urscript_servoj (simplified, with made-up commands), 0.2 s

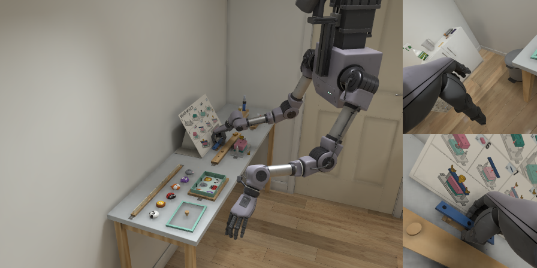R joints 7 19 70 -5 -43 38, 502 -481 27, 4 -2 -100, 85 -53 4, 31, tips 15 23 124, 23 70 125, 5 69 125, -11 40 66, -27 38 60. L joints 22 10 69 -15 -62 44, 590 425 118, 2 0 -100, -74 -67 -1, 96, tips 15 12 123, 26 -105 124, 5 -106 125, -16 -106 122, -40 -102 103. Torso joints 648. Base. Camera 867 1490 1048, -12 -90 -43, -99 14 -2
right: servoj([0.1149, 0.3250, 1.2133, -0.0792, -0.7513, 0.6636])
right: rq_move(172)
right: set_thumb([0.015, 0.023, 0.124])
right: set_index([0.023, 0.070, 0.125])
right: set_middle([0.005, 0.069, 0.125])
right: set_ring([-0.011, 0.040, 0.066])
right: set_little([-0.027, 0.038, 0.060])
left: servoj([0.3855, 0.1804, 1.2031, -0.2657, -1.0853, 0.7755])
left: rq_move(0)
left: set_thumb([0.015, 0.012, 0.123])
left: set_index([0.026, -0.105, 0.124])
left: set_middle([0.005, -0.106, 0.125])
left: set_ring([-0.016, -0.106, 0.122])
left: set_little([-0.040, -0.102, 0.103])
set_torso([0.648])
set_base([0.000, 0.000, 0.0000])

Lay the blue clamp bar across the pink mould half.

right: rq_move(182)
right: set_index([0.022, 0.065, 0.125])
right: set_middle([0.005, 0.065, 0.125])
